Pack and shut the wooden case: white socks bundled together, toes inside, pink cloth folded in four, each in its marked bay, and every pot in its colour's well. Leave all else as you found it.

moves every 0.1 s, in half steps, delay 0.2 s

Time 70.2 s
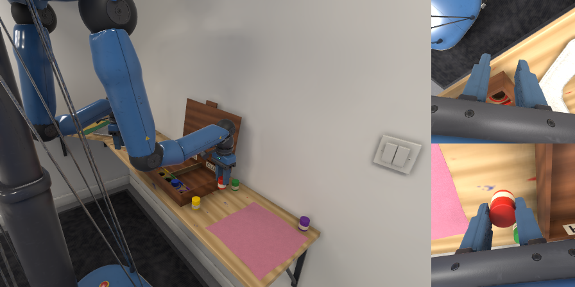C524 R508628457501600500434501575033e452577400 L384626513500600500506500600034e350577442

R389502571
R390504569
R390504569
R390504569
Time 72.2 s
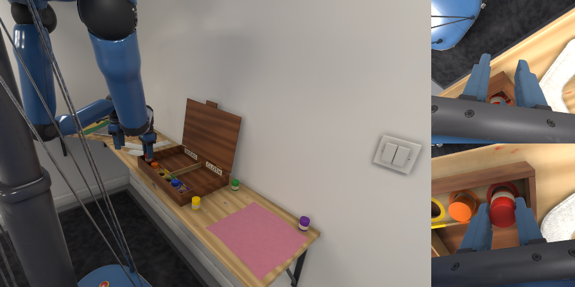C524 R419638514500600500434500575033e434565437 L384626513500600500506500600034e350577442

R500518500
R500530500
R500534500
R500532500502500499510
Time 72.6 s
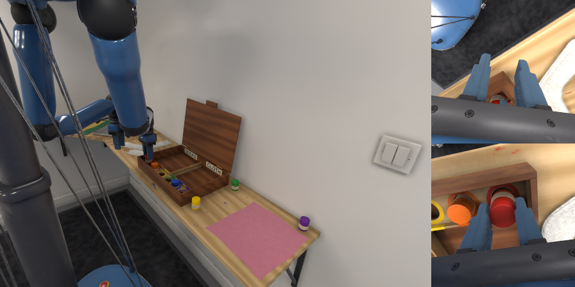C524 R419641514500600500434500575033e434564438 L384626513500600500506500600034e350577442

R500520500502500499509
hold
hold
hold
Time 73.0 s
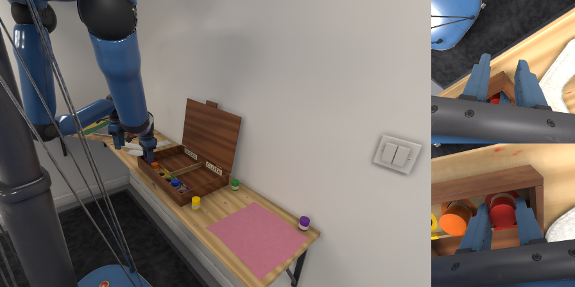C524 R419645514500600500434500575043e433564439 L384626513500600500506500600034e350577442

hold
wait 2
R502476499
R506452494500504500503
R531448466500516500500
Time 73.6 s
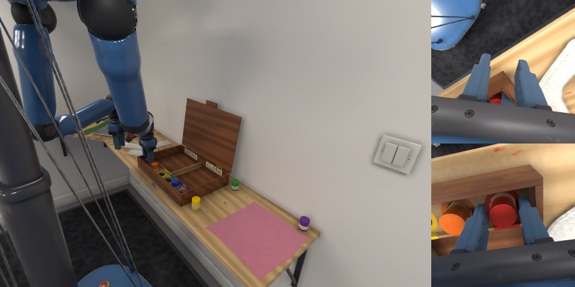C524 R419643514500600500434500575042e434564438 L384626514500600500506500600034e350577442

R560458433498528501505
R578478413498538501500
R588494405500542500506
R591502402500544500500
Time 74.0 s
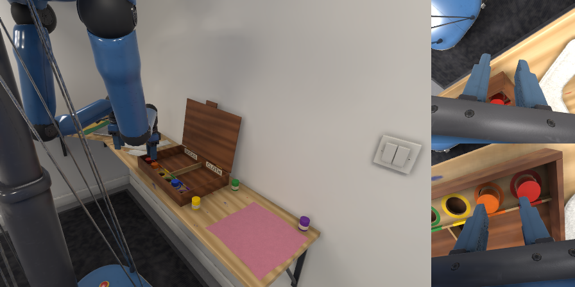C524 R430633502500600500450500586047e439572422 L384626514500600500506500600034e350577442

R590504402498544501500
R590504402497544499500
R588502403497546499505
R590502402497546499500
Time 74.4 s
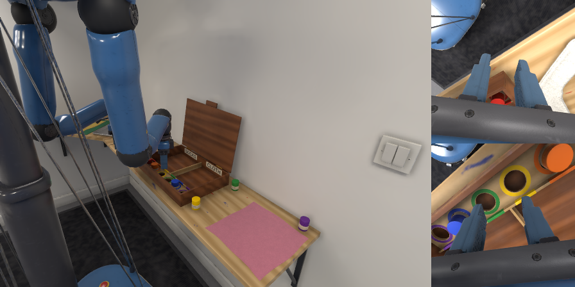C524 R450633481499600501481499598049e443577401 L384626513500600500506500600034e350577442

R591504402499544498500
R590504402499544498500
R590504402497544499504
R586506406497542499500
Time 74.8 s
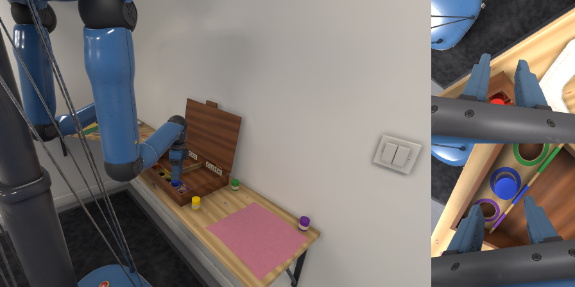C524 R470633459499600501515499599054e440578385 L384626513500600500506500600034e350577442

R577510415497538499500
R554522440497528499500
R531532466499516498500
R512526485
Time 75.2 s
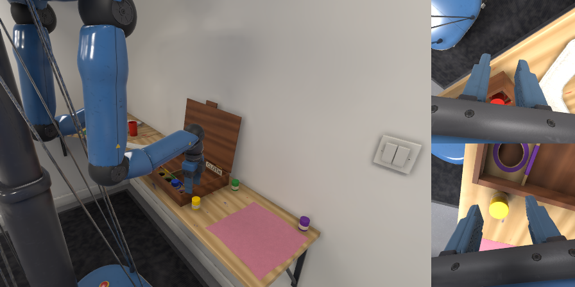C524 R486635442499600501541500591058e434577381 L384626513500600500506500600034e350577442

hold
hold
hold
R502522499
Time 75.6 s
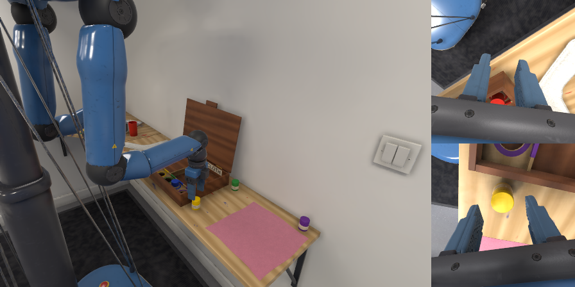C524 R487638440499600500544500590058e433577381 L384626513500600500506500600034e350577442

R502540499499500498500
R500544500
R500538500
R500524500500502500500
